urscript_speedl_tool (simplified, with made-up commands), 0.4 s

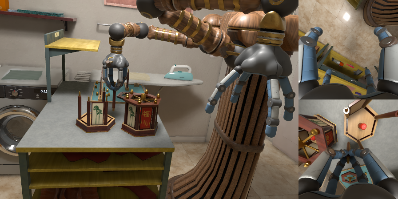R -147 349 1145, 1 100 0, -55 0 83, 9, tips 0 -14 178, 14 0 178, 0 14 178, -14 0 178. L 296 204 569, 0 100 0, -2 0 100, 195, tips 0 110 179, 110 0 179, 0 -110 179, -110 0 179. Base. Camera 544, 3 33 94, 99 -10 0

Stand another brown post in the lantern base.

right: speedl(in_tool([0.056, -0.090, 0.038, 0.00, 0.00, 0.02]), a=5)
right: rq_move(255)
right: set_thumb([0.000, 0.000, 0.000])
right: set_index([0.000, 0.000, 0.000])
right: set_middle([0.000, 0.000, 0.000])
right: set_ring([0.000, 0.000, 0.000])
left: speedl(in_tool([0.000, 0.000, 0.000, 0.00, 0.00, 0.00]), a=5)
left: rq_move(0)
left: set_thumb([0.000, 0.000, 0.000])
left: set_index([0.000, 0.000, 0.000])
left: set_middle([0.000, 0.000, 0.000])
left: set_ring([0.000, 0.000, 0.000])
set_base([0.000, 0.000, 0.000])
